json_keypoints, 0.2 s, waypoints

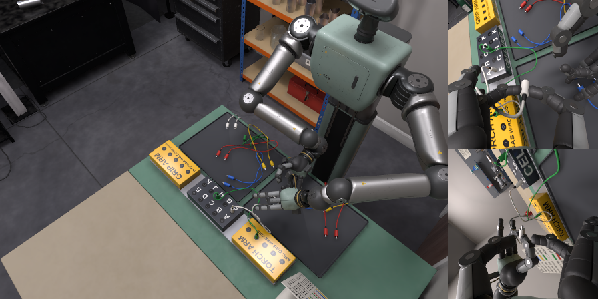R 524 78 135, 98 3 -18, -17 49 -85, 23, tips 0 -21 129, 23 100 131, 0 19 130, -23 102 129. L 588 101 145, 10 -65 -76, -87 31 -38, 8, tips 0 16 129, 23 -78 145, 0 -9 131, -23 -77 145. Base. Camera 1116 421 1271, -39 -44 -81, -73 68 -1
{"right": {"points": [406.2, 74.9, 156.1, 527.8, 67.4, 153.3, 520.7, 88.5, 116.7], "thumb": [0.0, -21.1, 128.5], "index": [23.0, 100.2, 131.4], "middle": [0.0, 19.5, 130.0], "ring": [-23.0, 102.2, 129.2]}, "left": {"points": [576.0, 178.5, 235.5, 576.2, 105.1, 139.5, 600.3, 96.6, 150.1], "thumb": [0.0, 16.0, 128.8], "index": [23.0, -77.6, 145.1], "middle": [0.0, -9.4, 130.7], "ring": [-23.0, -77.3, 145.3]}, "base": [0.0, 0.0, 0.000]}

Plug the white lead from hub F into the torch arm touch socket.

{"right": {"points": [405.2, 74.8, 156.4, 526.9, 67.4, 153.9, 519.8, 88.6, 117.0], "thumb": [0.0, -21.7, 128.6], "index": [23.0, 102.5, 129.2], "middle": [0.0, 20.2, 129.9], "ring": [-23.0, 101.6, 129.8]}, "left": {"points": [594.6, 170.8, 241.2, 599.6, 105.2, 140.4, 612.6, 93.8, 150.4], "thumb": [0.0, -3.9, 115.8], "index": [23.0, -77.3, 145.3], "middle": [0.0, 19.1, 107.7], "ring": [-23.0, -77.7, 145.1]}, "base": [-0.2, 0.1, 0.000]}
